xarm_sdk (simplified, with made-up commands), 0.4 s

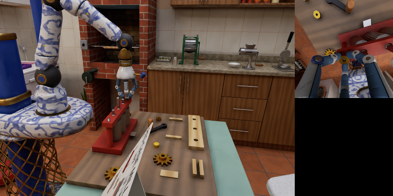R 417 71 172, 1 1 -100, -71 -70 -1, 20, tips 0 -16 145, 17 6 145, -15 12 145. Base. Camera 688 -783 496, -18 92 -35, 98 20 1
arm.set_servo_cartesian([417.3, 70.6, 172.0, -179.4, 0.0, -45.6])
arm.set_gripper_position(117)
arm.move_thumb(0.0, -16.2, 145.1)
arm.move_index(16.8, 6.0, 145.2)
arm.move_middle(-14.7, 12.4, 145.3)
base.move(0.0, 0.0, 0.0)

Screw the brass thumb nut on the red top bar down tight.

arm.set_servo_cartesian([416.3, 70.6, 176.3, -179.5, 0.0, -45.7])
arm.set_gripper_position(133)
arm.move_thumb(0.0, -17.5, 145.2)
arm.move_index(17.8, 6.2, 145.3)
arm.move_middle(-15.5, 12.7, 145.4)
base.move(0.1, -0.1, 0.0)
